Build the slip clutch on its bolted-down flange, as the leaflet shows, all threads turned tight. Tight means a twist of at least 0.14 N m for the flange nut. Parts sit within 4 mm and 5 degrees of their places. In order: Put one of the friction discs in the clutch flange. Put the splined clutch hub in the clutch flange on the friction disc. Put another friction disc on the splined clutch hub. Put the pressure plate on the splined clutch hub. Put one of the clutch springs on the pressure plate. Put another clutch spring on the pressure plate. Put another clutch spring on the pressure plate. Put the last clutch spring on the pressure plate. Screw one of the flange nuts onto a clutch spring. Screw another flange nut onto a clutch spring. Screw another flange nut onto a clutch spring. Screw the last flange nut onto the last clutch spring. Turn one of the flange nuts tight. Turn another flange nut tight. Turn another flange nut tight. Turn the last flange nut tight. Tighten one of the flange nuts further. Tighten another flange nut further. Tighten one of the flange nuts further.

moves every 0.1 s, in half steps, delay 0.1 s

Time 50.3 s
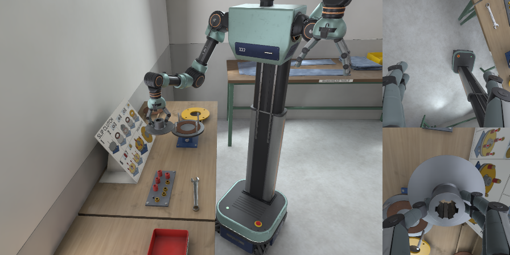C530 R446662552500600500400501494045t500468645i512530647m488530646e495622612 L599565458499600500422499562126t500575645i512426647m488426647e657486510

R508488594
R555486585
R591486563
R609488547
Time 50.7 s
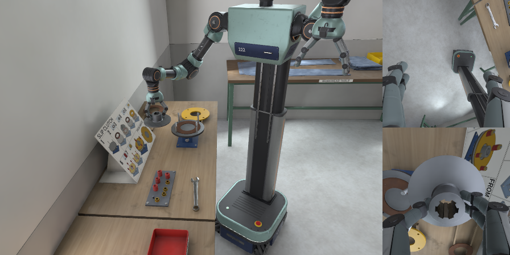C530 R445662571500600500400500494045t500468645i512530647m488530646e490617636 L598565458500600500422500562126t500575645i512426647m488426647e657486510

R612488531
R612488524
R607488519
R597492516
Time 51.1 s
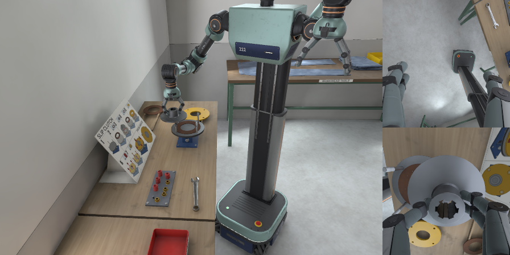C530 R468661579500600500400500494045t500468645i512530647m488530646e498616652 L599565458499600500422500562126t500575645i512426647m488426647e657485510

R570498513
R541504508
R518502505
R506496501
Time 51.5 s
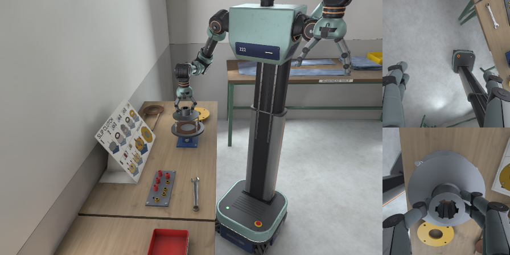C530 R483662582500600500400500494045t500468645i512530647m488530646e510619655 L599565458499600500422500562126t500575645i512426647m488426647e656485510

hold
hold
hold
L505498503
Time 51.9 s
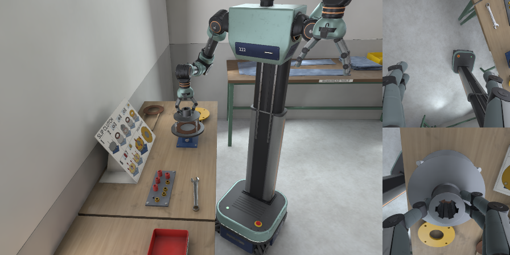C530 R483663582500600500400500494045t500468645i512530647m488530646e511620655 L599565458499600500422500562126t500575645i512426647m488426647e656485510

hold
R504490500
hold
hold
